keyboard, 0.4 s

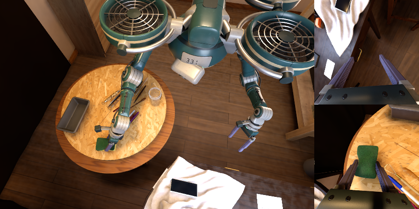R -253 856 183, -46 86 -20, -3 21 98, 52. L 424 896 198, -24 89 -38, -28 32 91, 80. Camera 882, 0 90 43, 100 0 0

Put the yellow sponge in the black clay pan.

R> r13 s7 x2
